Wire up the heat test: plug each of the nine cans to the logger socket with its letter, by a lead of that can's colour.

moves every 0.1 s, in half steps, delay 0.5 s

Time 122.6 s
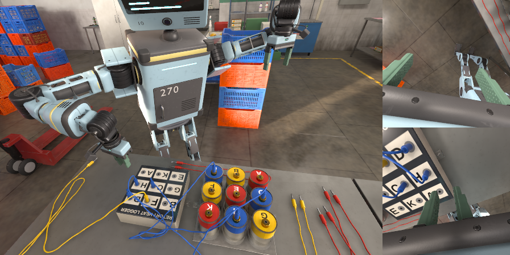C536 R426632385511597523409500541026e349566407 L593565460500600499411499453110e610546526

R409534547540498482500
R408538545526498489500
R407544542513498495500
R409550538
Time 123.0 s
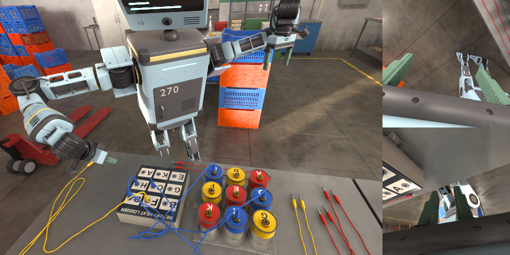C536 R408638395527576560409500541026e344565415 L593565460500600500411499453110e610546526

R411554537502498501500
R414556536
R417556535
R432548528
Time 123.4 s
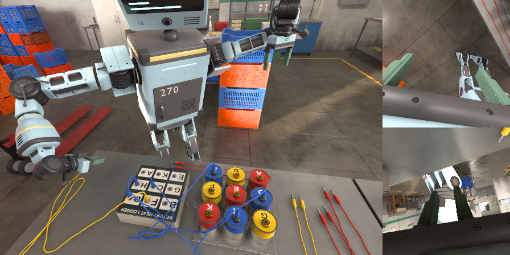C536 R388646404534554577409500541026e344565416 L593565460500600500411499453110e610546526

R453536520
R477520510
hold
R500500500
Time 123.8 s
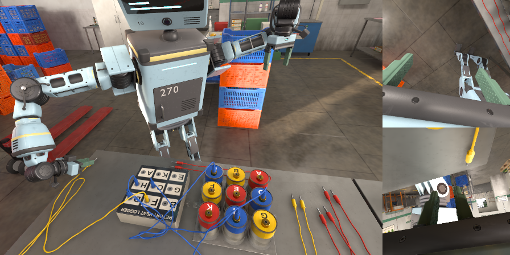C536 R369657412535553578409500540026e344566415 L593565460500600500411499453110e610546526

hold
R501500503500500500496
R506508511497502501500
R511516522497504503500
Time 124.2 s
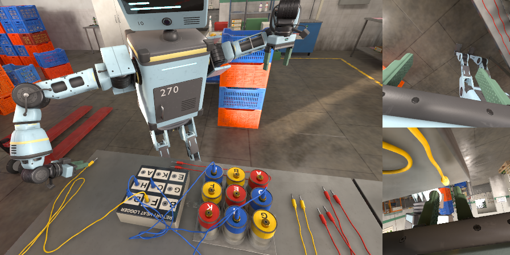C536 R361664416534553578409500540026e345569414 L593565460500600500411499453110e610546526

R513518527
R512516524
R507512514
R502510505
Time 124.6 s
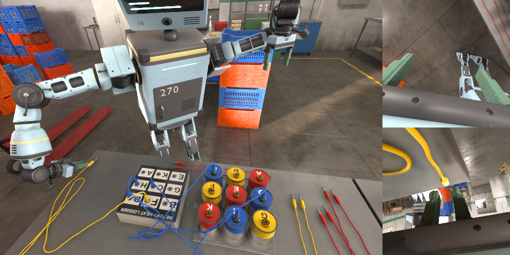C536 R361665417534554577409500541022e345568414 L593565460500600500411499453110e610546526

R500512500
R498510499
R500506500
R500502500
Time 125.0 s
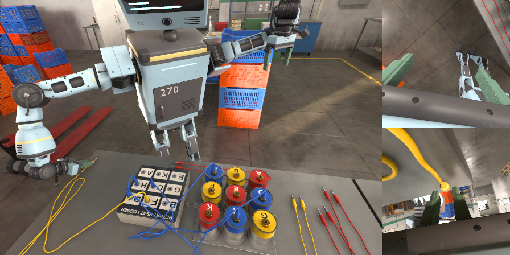C536 R364668421535555576409500542022e345568415 L593565460500600500411499453110e610546526

hold
hold
hold
R500504500
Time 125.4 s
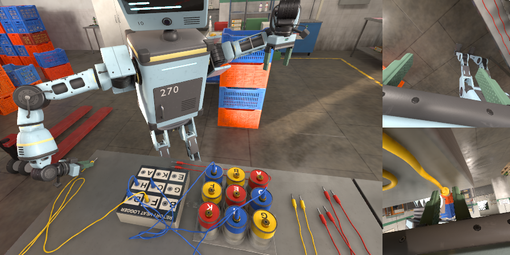C536 R364670421535555576409500542022e345570413 L593565460500600500411499453110e610546526

R500506500
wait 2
R500506500
hold
R500506500497500501478
R500504500
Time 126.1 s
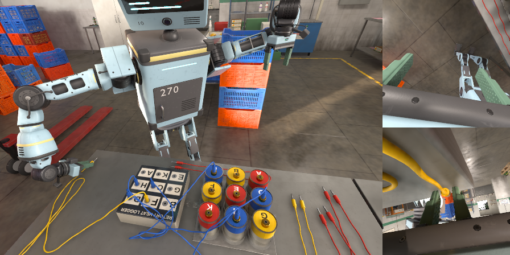C536 R364670421535554576409500542022e345570413 L593565460500600500411499453110e610546526

R503496499
R518474492495500502500
R538448485490498504500e476460544
R561440477482496508500
R579444470479496509500
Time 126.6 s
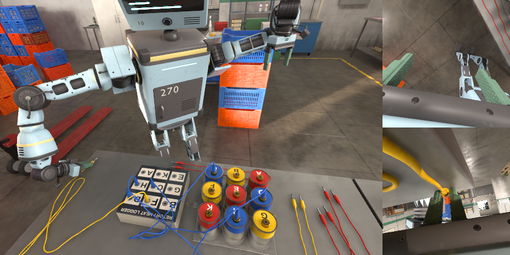C536 R364670421535555576409500542013e345570413 L593566460500600500411499453110e610546526

R583448465479496509500
R587450462477498508500
R587452462477498510500
R586452464477496510500
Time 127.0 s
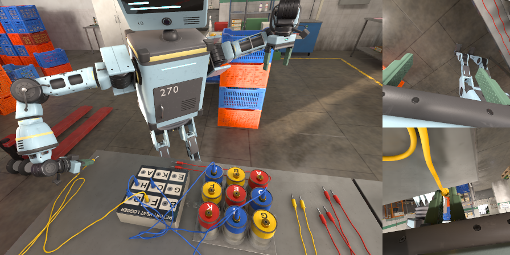C536 R371661418532562572409500540012e341563421 L593565460500600499411500453110e610546526

R586452464477496510500
R589452463477498508500
R589454463477498508500
R589456463475496507500
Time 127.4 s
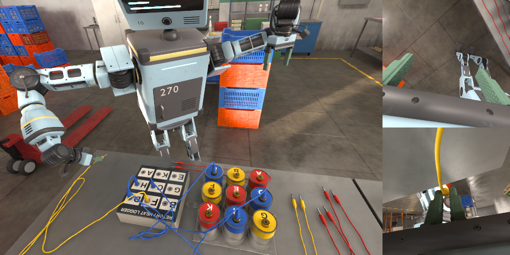C536 R390650411525575561407500538012e340559425 L593565460500600500411500453110e610546526

R592462460475496509500
R595468459475496509500
R597472458473496508500
R597474458473496508500
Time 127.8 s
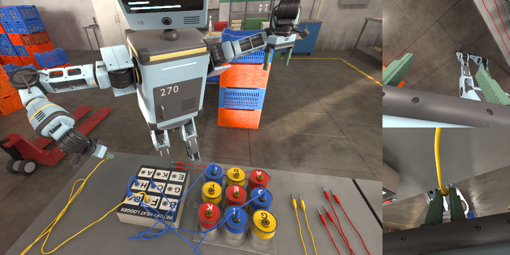C536 R408640403517587547406500535012e342561420 L593565460500600500411500453110e610546526

R597474460473496508500e580524410
R595474459473496508500e589514413
R595474457473496508500
R597472458473496508500
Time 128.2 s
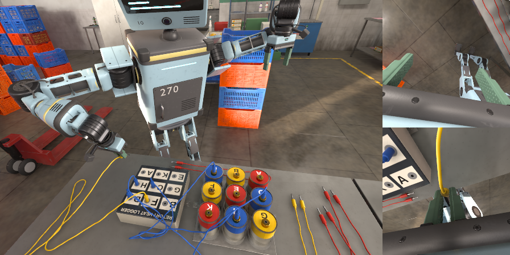C536 R428632394510595529405500532012e351567405 L593565460500600500411500453110e610546526

R597474458473496508500
R597472458473494508500
R595472457472494506500e613486456
R595472457472496506500e611480466
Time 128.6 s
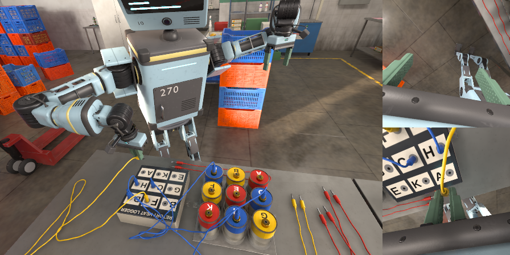C536 R449626386503600510404500529012e370572386 L593565460500600500411500453110e610546526

R595470457472496506500e612478475
R597468458471494508500e612476485
R597470460471494508500e609476493
R599472458472494506500e606462500
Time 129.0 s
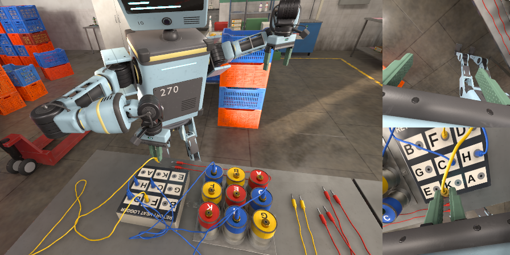C536 R470620377497599489403500525012e394571374 L593565460500600500411500453110e610546526

R597480458472496506500e603456508
R595488457472496506500e599468517
R582522462475494503500e586500518
R563556472481494503500e565526516
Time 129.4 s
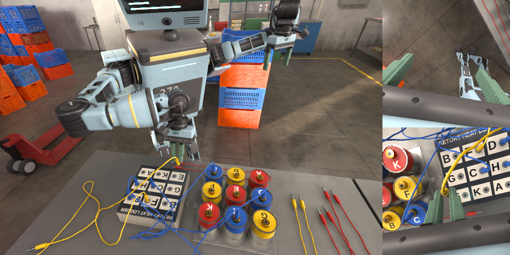C536 R491613368492594468402500522012e419566370 L593565460500600499411500453110e610546526

R535568484488498502500e539536510
R514556493e515528506
R501536498
hold
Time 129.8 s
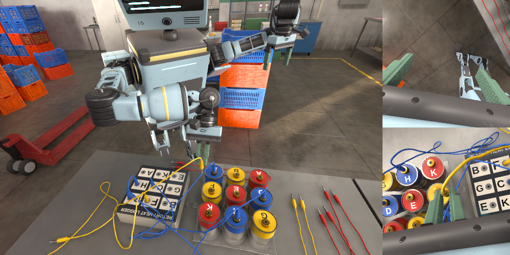C536 R511612359490586450402500519012e440560373 L593565460500600499411500453110e610546526

hold
hold
R500502500
R498508499
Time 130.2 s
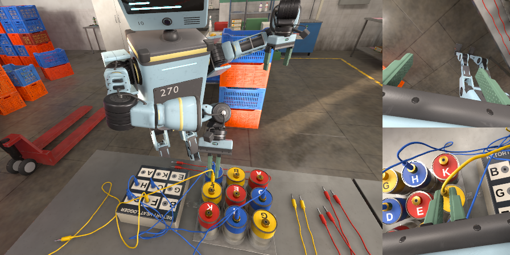C536 R516624357490583445402500519012e446566374 L593565460500600500411499454110e610546526

R497516497
R497516497
R498514499
R500512500
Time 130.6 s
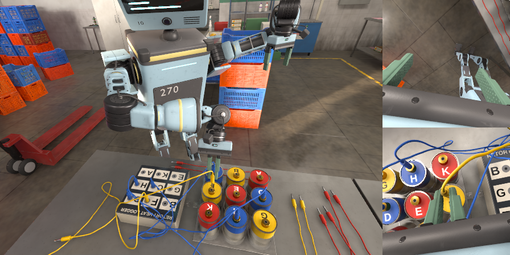C536 R516624357490583446402500518012e445566374 L593565460500600500411499453110e610546526

R500510500
hold
hold
hold
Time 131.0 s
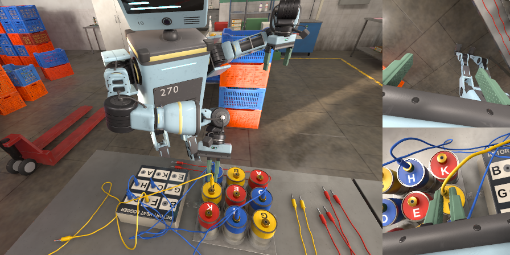C536 R516627356490583446402500518012e445568374 L593565460500600500411499453110e610546526

R499504502
R499508502
R499510502
R500510500
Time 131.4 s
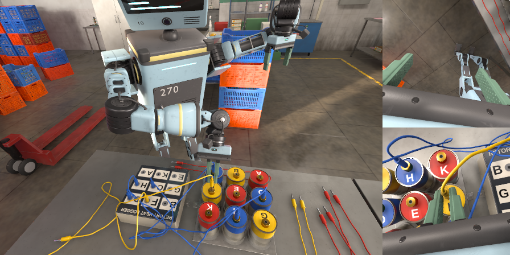C536 R516628356490583445402500518012e445569374 L593565460500600500411499453110e610546526

R500512500
R500512500
R500514500
R500514500
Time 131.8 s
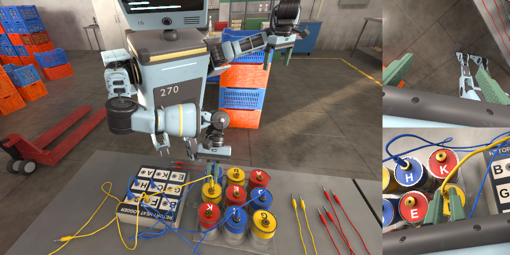C536 R516630356490583445402500518012e445570375 L593565460500600500411499453110e610546526

R499514502
R499516502
R500518500502498501500
R500520500
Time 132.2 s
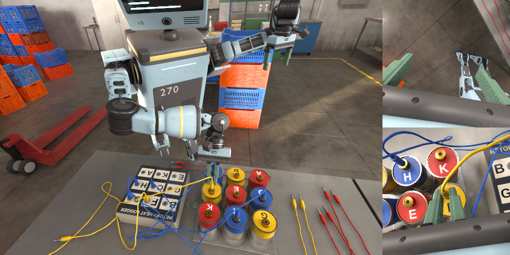C536 R516632356490583445402500518012e446571375 L593565460500600500411499453110e610546526

R498520499502500501500
R498520499
R498518499
R498518499
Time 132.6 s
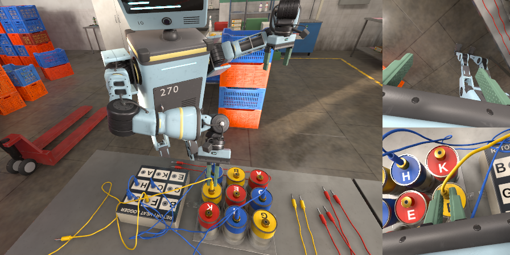C536 R516633356490583445402500518012e446572375 L593565460500600500411499453110e610546526

R498522499
R498526499
R498528499
hold
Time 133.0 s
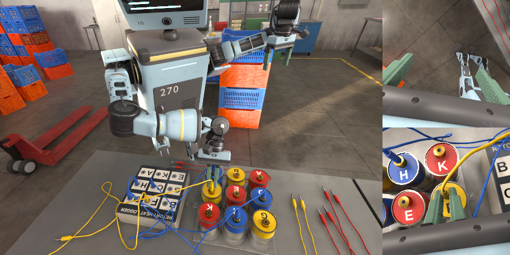C536 R516635356490583444402500518012e446573375 L593565460500600500411499453110e610546526

hold
R498520499
R498512499
R498510499
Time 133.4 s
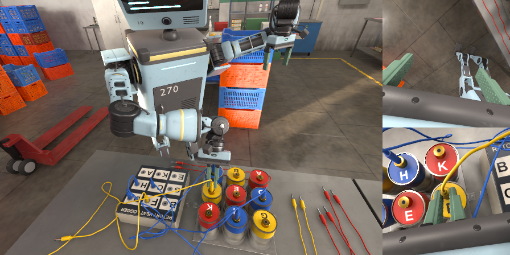C536 R516635356490582444402500519012e446573375 L593565460500600500411499453110e610546526

R498510499504500502514
hold
R500504500
hold
R500494504
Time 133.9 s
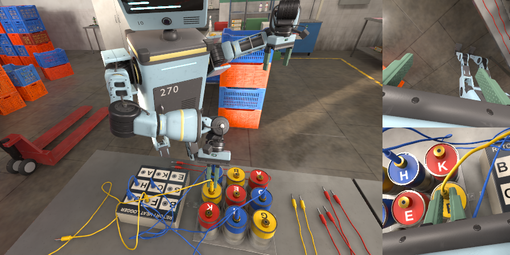C536 R516635356490582444402500518012e446573375 L593566460500600500411499453110e610546526

R504474521
R507446540
R503422545e503458497
R487414531e490450494
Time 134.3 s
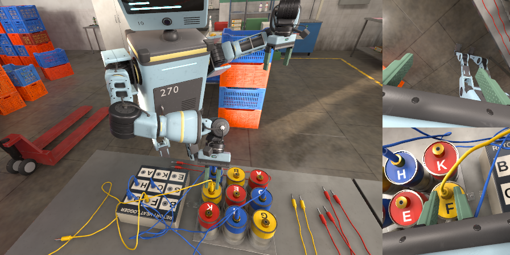C536 R515636356489583445402499518026e446574375 L593565460500600499411499453110e610546526

R453434504e452462485
R418464479e418478477
R400494465e399492478
R398508465e395500483
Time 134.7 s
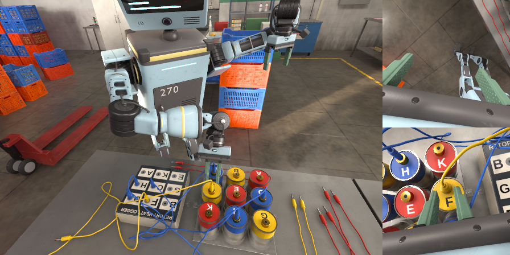C536 R516628362489583445402499518026e447568375 L593565460500600500411499453110e610546526

R400516465503496499500e389504491
R401526468507492499500e384508498
R404526470518482499500e373506510
R411526474529468499500e370506522
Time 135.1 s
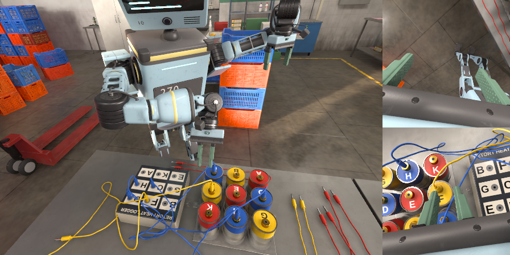C536 R504616362489583445402499518026e432563371 L593565460499600500411499453110e610546526

R418522479535460499500e379502531
R424526484539458501500e401504531
R429522484539456505500e423502529
R429520484538454507500
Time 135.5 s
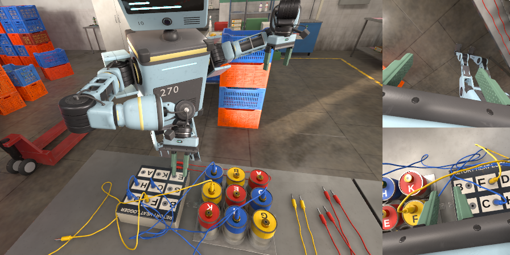C536 R483620354493585448401500513026e406564371 L593565460499600499411499453110e610546526

R426518485539454511500
R424520486537454515500
R422518485536454519500
R420518484535454521500
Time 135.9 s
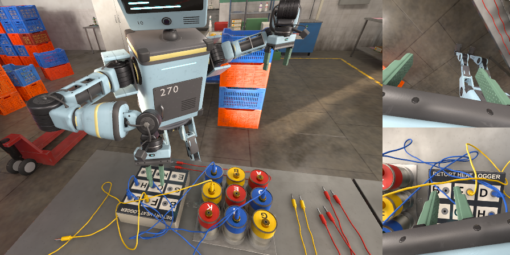C536 R465625350504596472401500484026e384565377 L593565460500600500411499453110e610546526

R419516482531454524500
R419516482531454526500
R417520481527454528500e528500485
R416524479524454531500
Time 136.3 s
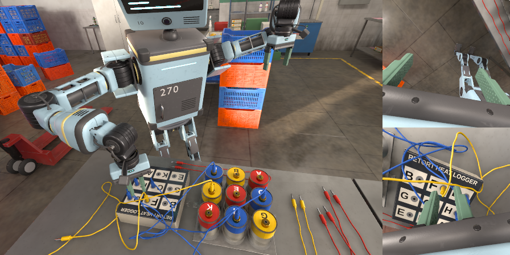C536 R449629346500600501412501452026e379565380 L593565460500600500411499453110e610546526

R415532476521452532500
R417542477521452534500
R416548474515454537500
R417548470513454538500
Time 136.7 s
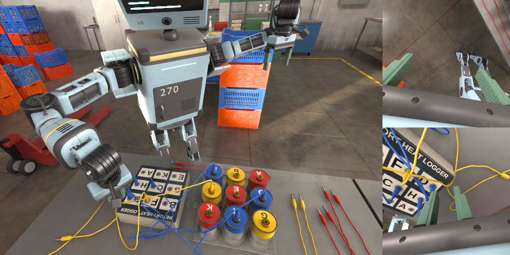C536 R432632342479596521433502426026e383566378 L593565460500600500411499453110e610546526

R417548470510452539500e522520494
R420550469506452539500e517520496
R428562470501458535500
R441574476501464529500
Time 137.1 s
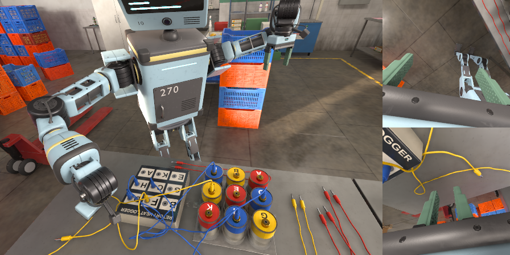C536 R414640337450583523462502408026e389570376 L593565460500600500411499453110e610546526

R463570485499476519500
R483558493499488508500
R497534497
hold
